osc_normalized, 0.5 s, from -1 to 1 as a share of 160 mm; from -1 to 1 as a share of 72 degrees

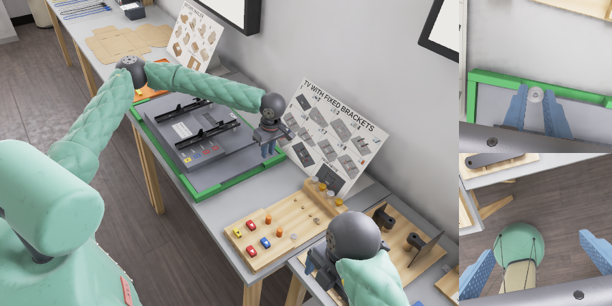R 519 -295 289, 0 0 -100, 0 -100 0, 110. L 776 241 130, 0 0 -100, -100 0 0, 21. Camera 161 -462 1019, 39 61 -69, 84 -54 0

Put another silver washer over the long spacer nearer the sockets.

[-0.001, 0.006, 0.002, 0.000, 0.000, 0.000, -1.00, 0.075, 0.735, 0.002, 0.000, 0.000, 0.000, 0.71]
